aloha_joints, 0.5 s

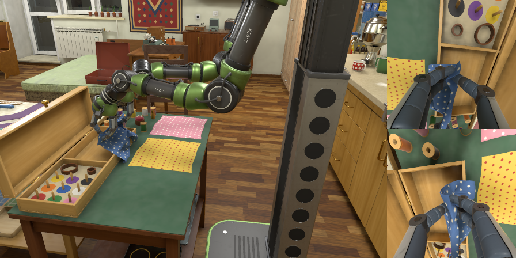R joints -19 13 81 -21 -49 -151, 624 -73 884, 14 0 -99, -99 4 -14, 0, tips 0 -7 145, 12 3 146, -12 3 147. L joints -15 11 84 -15 -50 -160, 626 107 894, 14 0 -99, 99 1 14, 0, tips 0 7 144, 12 -2 146, -12 -4 146. Torso joints 726. Base. Camera 178 1027 1371, 11 -90 -42, -99 -13 1
[-0.254, 0.201, 1.474, -0.261, -0.864, -2.787, 0.00, 0.000, 0.007, 0.144, 0.012, -0.002, 0.146, -0.012, -0.004, 0.146, -0.334, 0.225, 1.412, -0.368, -0.863, -2.639, 0.00, 0.000, -0.007, 0.145, 0.012, 0.003, 0.146, -0.012, 0.003, 0.147, 0.726, 0.000, 0.000, 0.000]

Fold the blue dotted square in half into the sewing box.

[-0.232, 0.331, 1.222, -0.304, -0.687, -2.748, 0.00, 0.000, -0.021, 0.125, 0.012, 0.019, 0.133, -0.012, 0.021, 0.132, -0.304, 0.358, 1.153, -0.431, -0.684, -2.577, 0.00, 0.000, 0.024, 0.125, 0.012, -0.022, 0.131, -0.012, -0.023, 0.131, 0.726, 0.000, 0.000, 0.000]
